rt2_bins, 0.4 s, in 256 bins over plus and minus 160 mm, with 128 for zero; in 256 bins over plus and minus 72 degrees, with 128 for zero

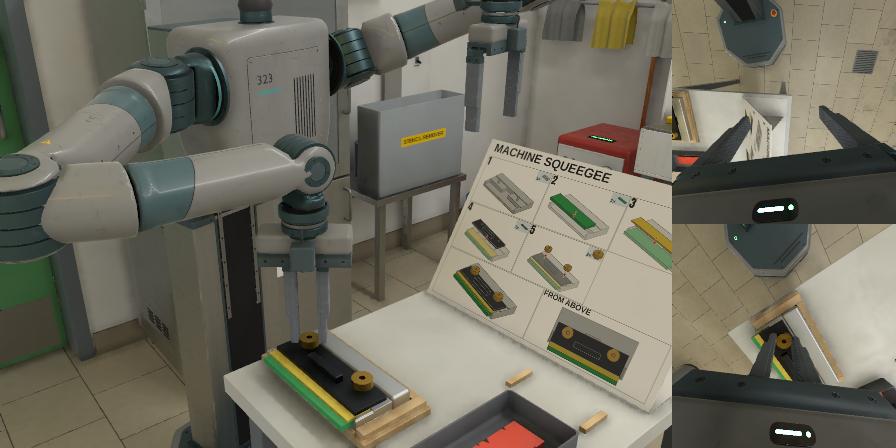R 436 -274 65, 0 0 -100, 79 62 0, 29. L 452 204 296, 0 0 -100, 0 100 0, 128. Base. Camera 1005 -836 579, -62 68 -39, 75 67 -2

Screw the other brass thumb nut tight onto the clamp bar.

0 128 128 128 128 128 48 254 128 128 128 128 128 128 0 128 128 128
